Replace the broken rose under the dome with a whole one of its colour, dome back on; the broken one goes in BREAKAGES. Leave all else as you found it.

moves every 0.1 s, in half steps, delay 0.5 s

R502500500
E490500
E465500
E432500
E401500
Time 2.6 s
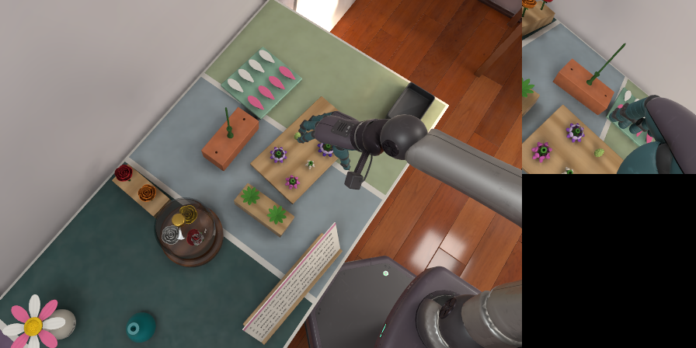C573 R539713327500600500419500559096t515488623i521606624m504606625r487607622l472604602e620624256

E383500
E382499
E400499
E432500
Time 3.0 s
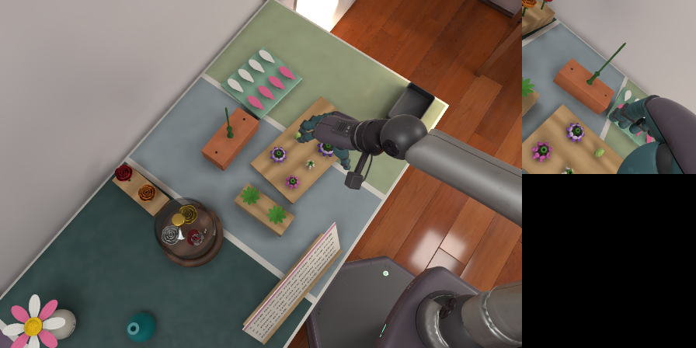C573 R539713327500600500419500559096t515488623i521606624m504606625r487607622l472604602e620624256

R501498499
hold
hold
hold
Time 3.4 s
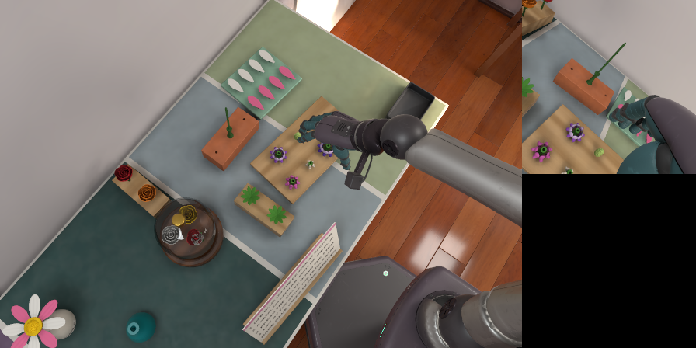C573 R539713327500600500419500559096t515488623i521606624m504606625r487607622l472604602e620624256

hold
hold
hold
B506500500
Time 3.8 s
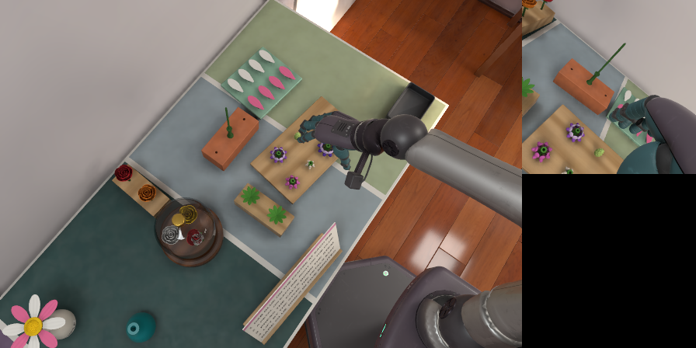C573 R539713327500600500419500559096t515488623i521606624m504606625r487607622l472604602e620624256

B520499500
B536499500
B546499500
B547499500
B539499500
B525499501
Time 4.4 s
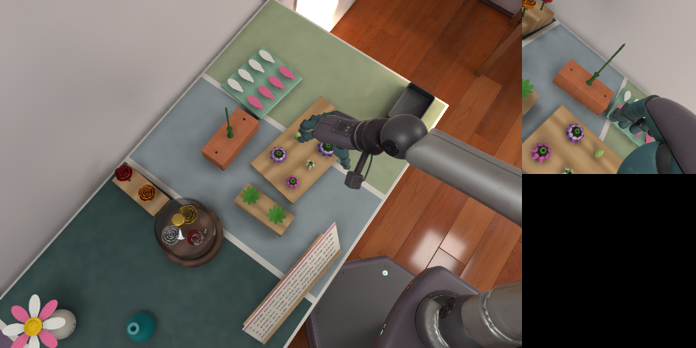C573 R538712328500600500419500559096t515488623i521606624m504606625r487607622l472604602e617624258

R506496495
hold
hold
hold
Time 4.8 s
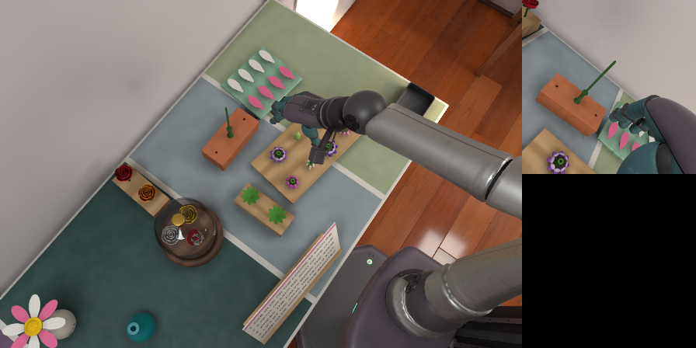C573 R520713341500600500419501559096t515488623i521606624m504606625r487607622l472604602e602624270

hold
hold
hold
hold
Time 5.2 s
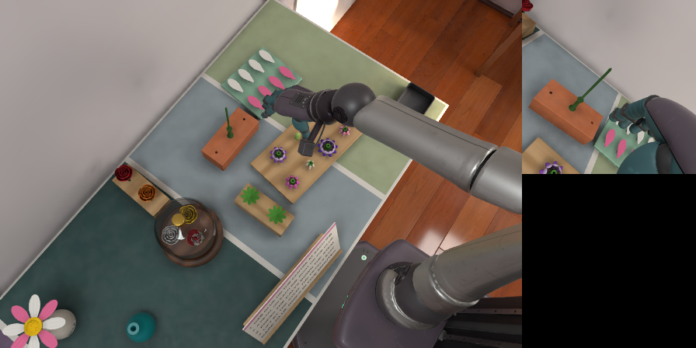C573 R520712341500600500419500559096t515488623i521606624m504606625r487607622l472604602e600624271

hold
Rr500497501
Ri501500500m501500500r500476499l501488505
Ri502500500m502500500r501442481l505457504
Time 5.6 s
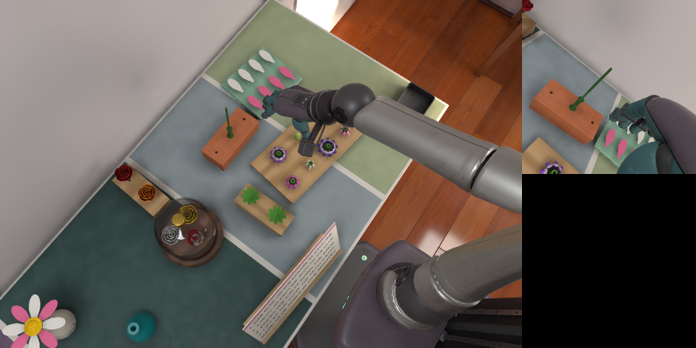C573 R519713342500600500419500559096t515488623i521606624m504606625r487607622l472604602e600624271

Ri502500500r502440455l507437480
Rr503463450l505450456
Rl503478458
Rl501498478
Rl500502493
R496498495500498500500t500508501i500489501m500492500r500500496l500501496
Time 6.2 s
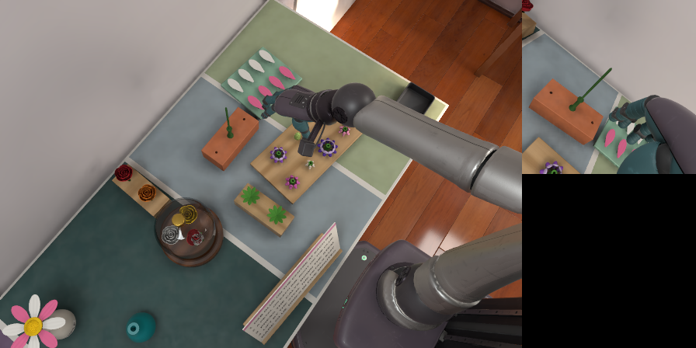C573 R519713342500600500419500559096t515488623i522605624m505606625r488562613l475574609e600624271

R483496482500492500500t500512501i500485501m500488500l500501497
R463494465500484500500t500513501i501487500m500488500
R439490445500472500500t500512500i501496500m500488500
R419488428500464500500t500506500i500495500m500495500
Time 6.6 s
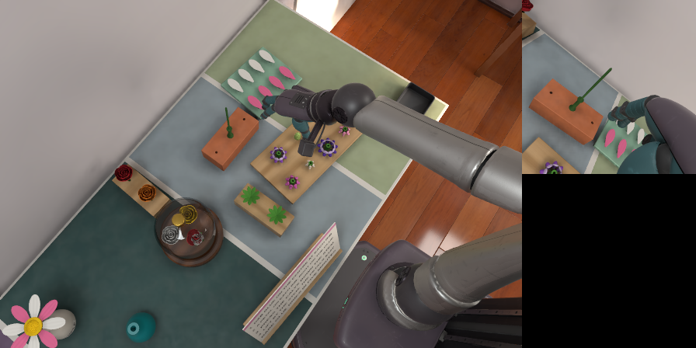C573 R519713342500600500419500559096t515488623i523606624m506606625r490540570l479538563e600624271

R406486415500458500500t500505500i500496500m501495500
R400484410500456500500t500506500
R398484409499454502500t500501500m500499500
R398484409499454502500t500501500m500498500
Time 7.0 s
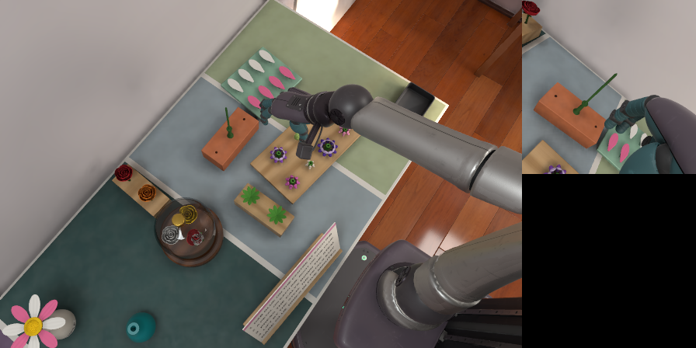C573 R515712338500600500416500554077t515501624i524590625m506594625r490540566l479539560e600625272

R396484408499454502500t500499500
R398484406500454500500
R398484406500454500500
R399484408500454503500
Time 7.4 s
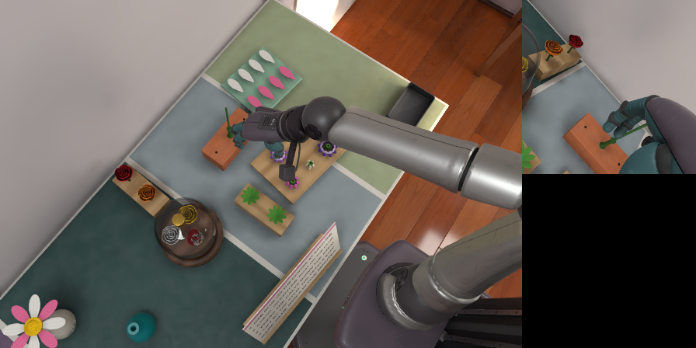C573 R499710324501600500405501531064t515508624i524586625m507588625r490540566l479539560e596626278

R404486414500458503500e426534562
R416488422499462502500e428534554
R435490440500470500500e439530539
R458492459500480500500e456520522
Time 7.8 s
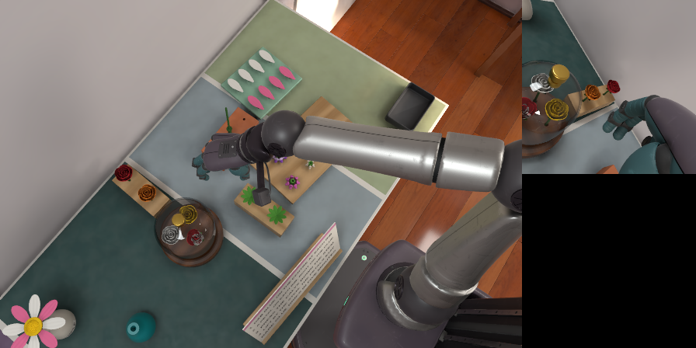C573 R480707308501600500400501504064t515508624i524586625m506586625r490540566l479539560e588629289

R478494479e477512511
R493496492499496502500e491504506
Re499502502
hold
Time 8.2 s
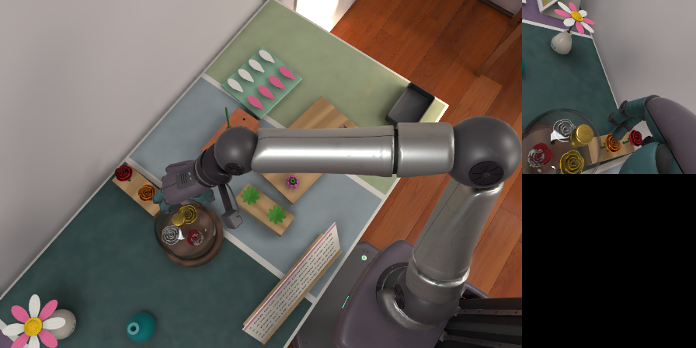C573 R464705294500600500402500479064t515508624i524586625m507586625r490540566l479539560e575635298

hold
hold
hold
hold
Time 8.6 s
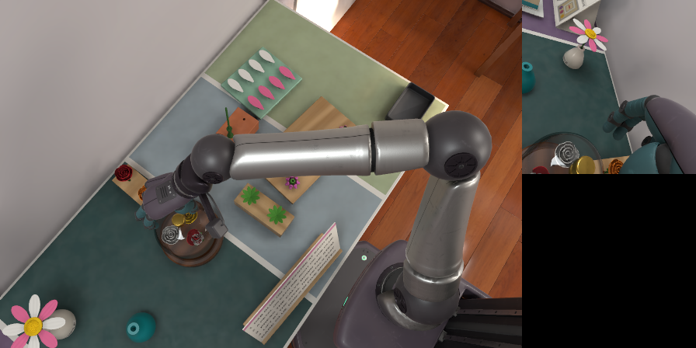C573 R460704290500600500404500472064t515508624i524586625m507586625r490540566l479539560e572636299

R506496499
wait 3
R503514500t500502500i500497500m500498500
R503528500t500505500i500495500m500495500
R504548498i500495500m500495500
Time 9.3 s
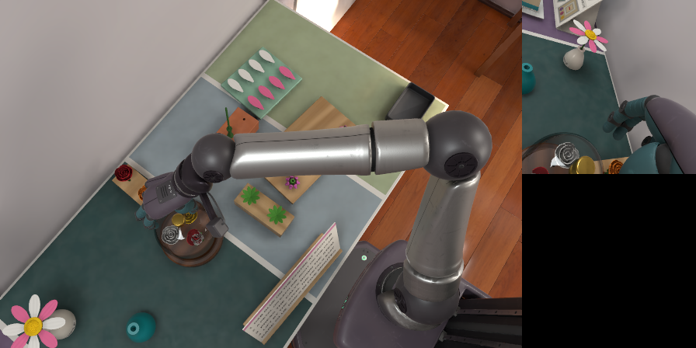C573 R460704290500600500404500472064t515508624i524586625m507586625r490540566l479539560e573636299

R501556498t500505500i500495500m500495500
R502552497t500504500i500495500m500495500
R503540500t500504500i500495500m500495500
R503522500t500504500i500495500m500495500
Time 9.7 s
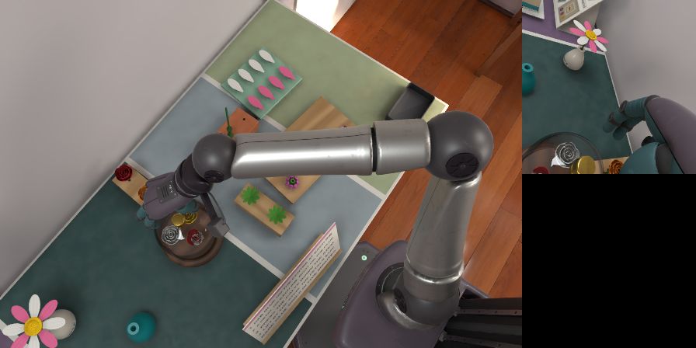C573 R460705290500600500404500472062t515509624i524585625m506585625r490540566l479539560e572636300

Rt500504500i500495500m500495500
Rt500504500i500495500m500495500
Rt500504500i500495500m500495500
Rt500504500i500495500m500495500
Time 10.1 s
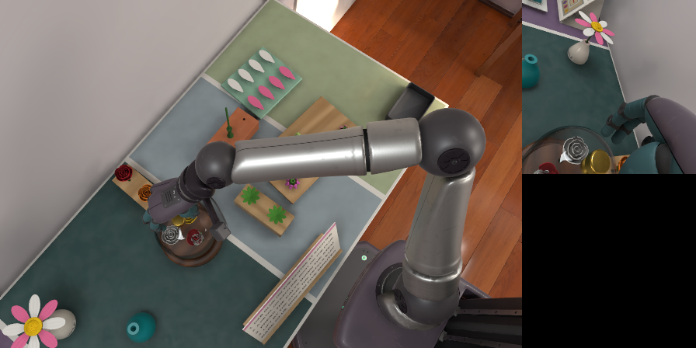C573 R460714290500600500404500472049t515514624i524578625m506578625r490540566l479539560e570638301

Rt500504500i500495500m500495500
Rt500504500i500495500m500495500
Rt500505500i500495500m500495500
Rt499505500i500495500m500495500
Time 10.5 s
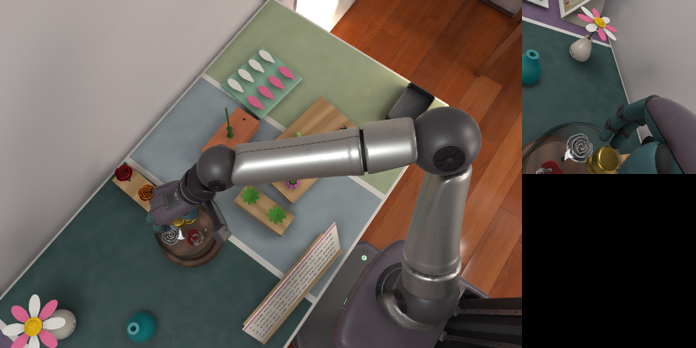C573 R460716290500600500404500472038t515519624i524572625m506572625r490540566l479539560e570638302

Rt499505500i500495500m500494500
Rt500501500i500499500m500498500
Rt501510497i499496498m500495497r500501498l500500499
R503492500t502520494i498492497m499491495r500500497l501500497
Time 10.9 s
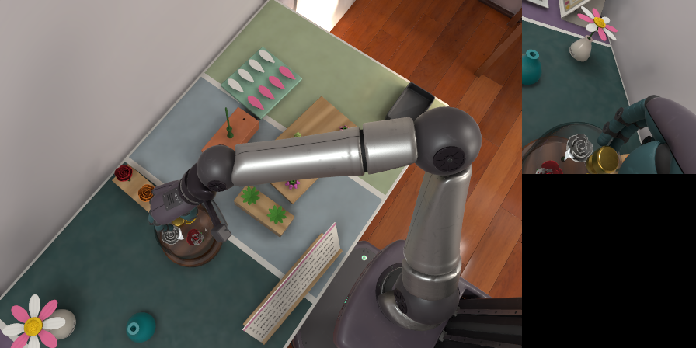C573 R460716290500600500404500472027t516524624i524566625m506566625r490540566l479539560e570638302

R503480500t502525491i498489496m499488494r500500497
R503460500t502523492r500500497l501501497
R503442500t502523492i498488496m500488495r500500497
R503422500r500500497l500500498
R501406498r500500497l500500498
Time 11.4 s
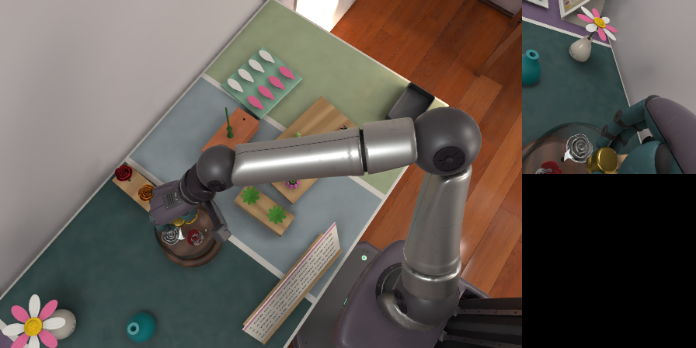C573 R460716290500600500404500472021t515527624i524563625m506563625r490540565l479539559e570638302

R501396498e512486481
R503398500r500501497l500501498e509488484
R503412500
R503432500
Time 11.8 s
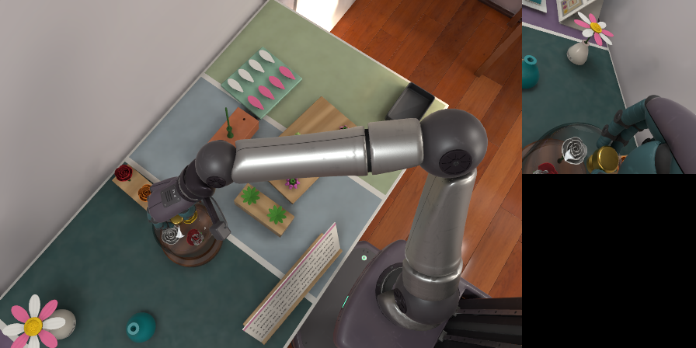C573 R460708290500600500404500472020t516528624i523563625m506563625r490540561l479540555e572636299

R504456498r499501498l500501498
R503476500
hold
Rr500502499
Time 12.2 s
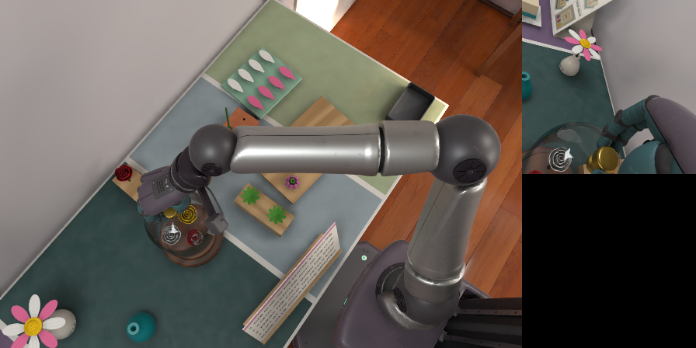C573 R460691290500600500404500472020t516528624i523563625m506563625r490541558l479541553e574634296

R503498500
hold
R501498498
R488492493
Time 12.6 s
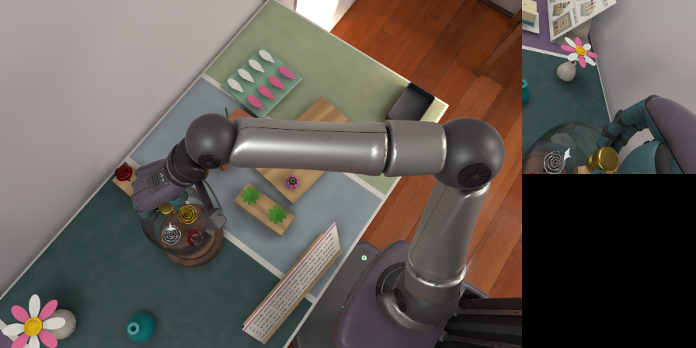C573 R460686290500600500404500472020t516528624i523563625m506563625r490542556l478542551e574633295

R469488482
R443482470
R419480458
R401486449502500501500
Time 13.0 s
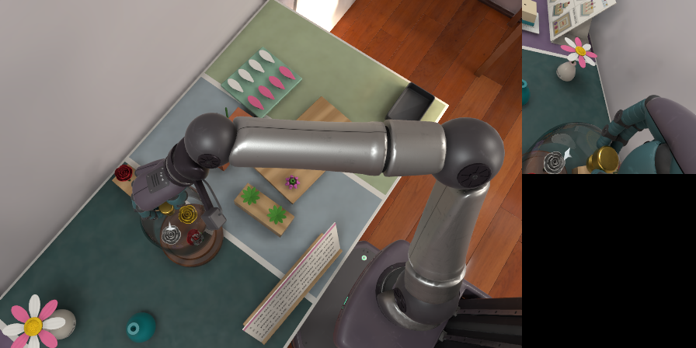C573 R460686290500600500404500472020t516528624i523563625m506563625r490543555l478542551e574633295

R393500443
R394520441
R401542446500500503500
R413566453
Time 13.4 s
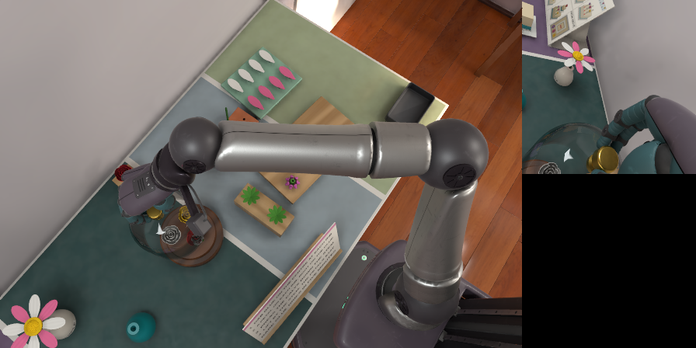C573 R451684286500600500404500472020t516528624i523563625m506563625r490543555l478542551e565635295

R427586464e424550498
R447604473e442546507
R466614482e459542512
R481612488
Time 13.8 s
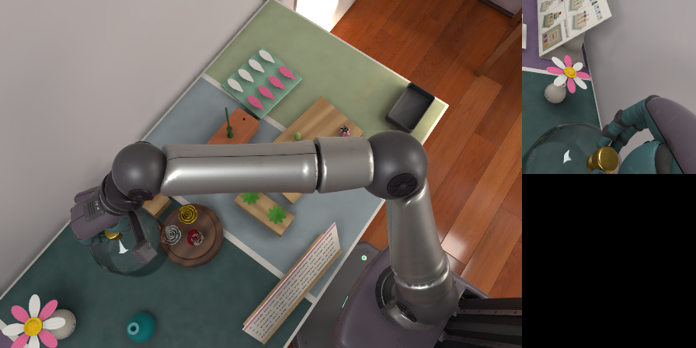C573 R432687276500600500404500472020t516528624i523563625m506563625r490543555l478542551e546641292

R490604493
R495580496
R500558497
R501538498
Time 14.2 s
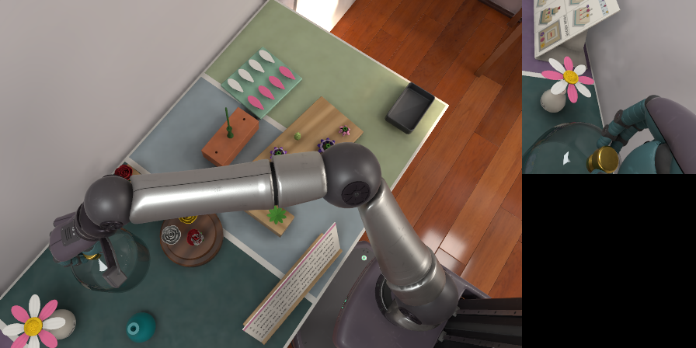C573 R421704270500600500404500472020t516528624i523563625m506563625r490543555l478542551e535649293

R503528500t501523492m499487494
R504516501
R504506501
hold
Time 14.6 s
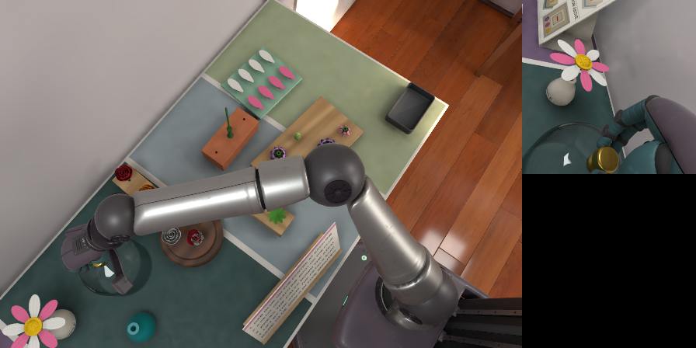C573 R419720269500600500404500472020t516528624i523563625m506563625r490543555l478542551e532653294

hold
Rt501517495i499491497m500490496
Rt500506499i500497499m500497499
R502498501t500499500i500501500m500501500
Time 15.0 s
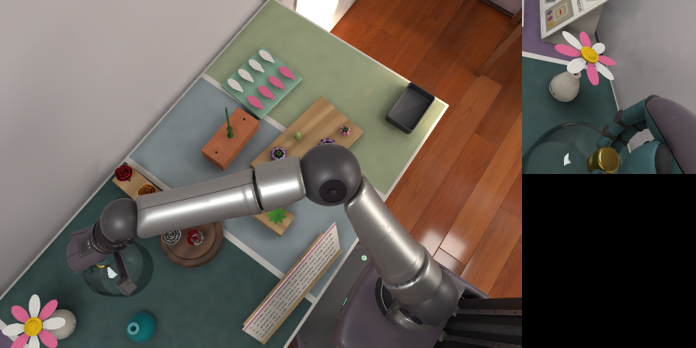C573 R419724269499600500404499472020t515528624i523563625m506563625r490543555l478542551e531654295

R503494500t500497500i500503500m500503500
R503480500t500496500i499505500m500505500
R506462502502496501500t500485500i500517500m500517500r500498504l500498504
R518446506504490505500t500487500i500515500m500515500l500499503
R534444511507484508500t500491500i500510500m500510500r500498507l501498506
R554456515513476510500t500498500m500502500r500500504
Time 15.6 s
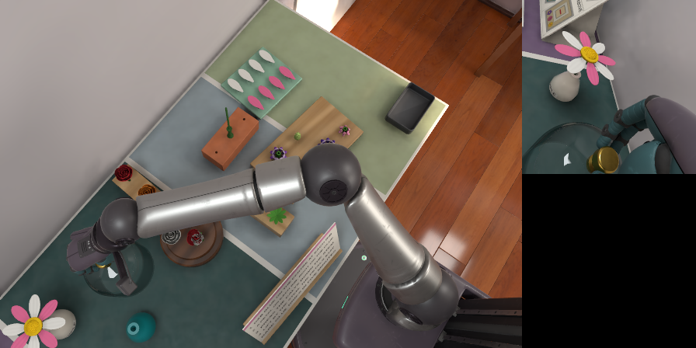C573 R419724269499600500404499472024t515526624i524565625m506565625r490543555l478542551e531654295

R568472518516468512500r500500502l500500503
R587490524516464512500r500500502l500500502e579486551
R600504530516462512500r500500502
R605518533516462512500
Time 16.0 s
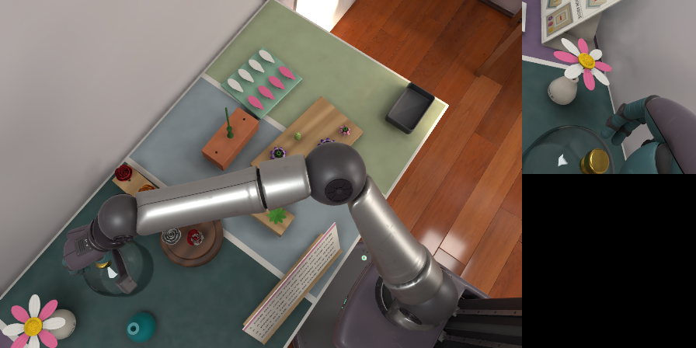C573 R421716270497600502405498467052t515513624i523580625m506581626r490541560l478540555e535651295

R603530532516464512500r500500502l501500501
R593538526516464512500
R581540522516464512500
R574542520516462512500r500499501
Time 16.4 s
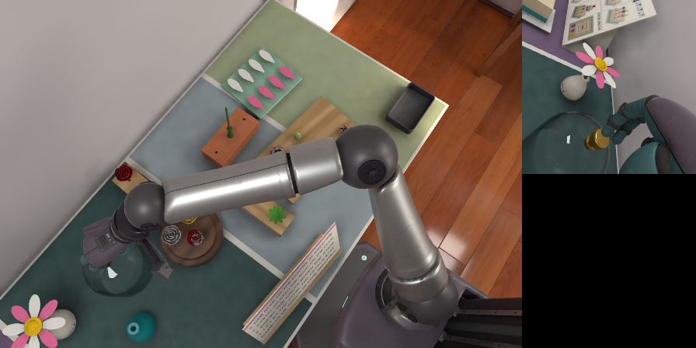C573 R434714274489599510414496449053t515513624i523580625m506580626r490541564l478539558e548648303

R572544521516462512500
R569544521516464512500
R563542519514468511500
R552536514511476508500
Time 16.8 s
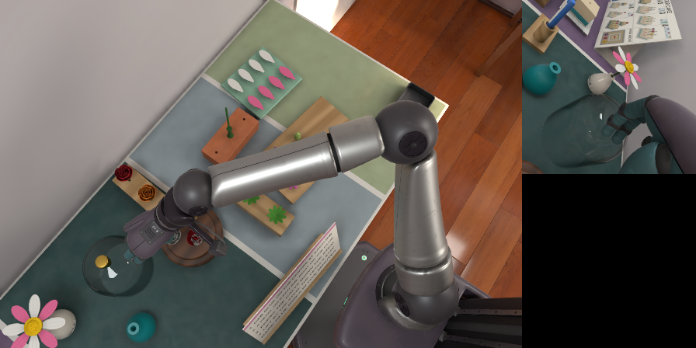C573 R450719280478596517428496431053t515513624i523580625m506580626r490541566l479539559e563649312

R537526510508482506500
R522514504
hold
hold
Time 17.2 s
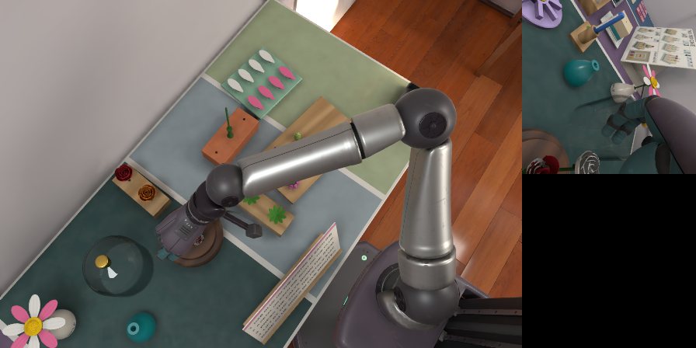C573 R462727283467592520445498417053t515513624i523580625m506580626r490540566l479539559e574656320

hold
R502516501
R502534501
R503552500
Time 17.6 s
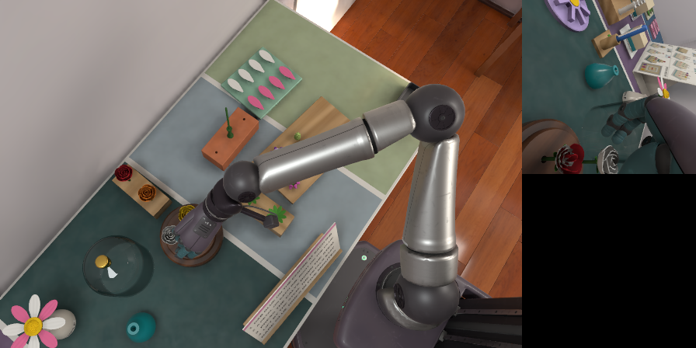C573 R466731285463591520452500412053t515513624i523580625m506580626r490540566l479539559e578659323

R503558500
R503552500
R503540500
R501524498
hold
